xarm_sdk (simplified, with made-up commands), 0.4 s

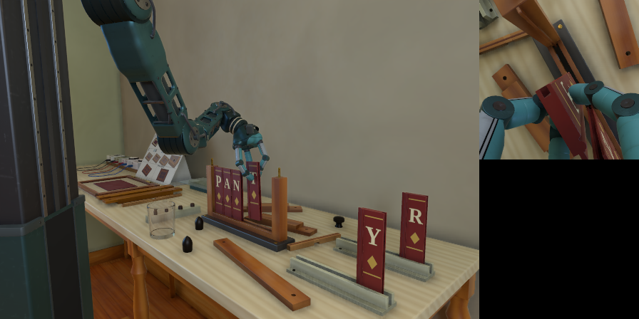R 355 325 189, 21 -35 -91, -89 32 -33, 4, tips 0 -6 149, 16 9 152, -5 3 151. Base. Camera 292 -654 364, 2 99 -13, 100 -2 -2
arm.set_servo_cartesian([354.7, 324.9, 188.6, -160.3, -14.2, -114.8])
arm.set_gripper_position(21)
arm.move_thumb(0.0, -5.7, 148.6)
arm.move_index(16.0, 9.3, 152.2)
arm.move_middle(-5.4, 3.1, 150.8)
base.move(0.0, 0.0, 0.0)

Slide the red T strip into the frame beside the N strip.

arm.set_servo_cartesian([347.8, 326.8, 183.4, -160.2, -14.2, -114.4])
arm.set_gripper_position(190)
arm.move_thumb(0.0, 17.5, 131.4)
arm.move_index(-22.4, -12.4, 119.8)
arm.move_middle(27.8, -15.8, 117.4)
base.move(0.2, 0.0, 0.0)
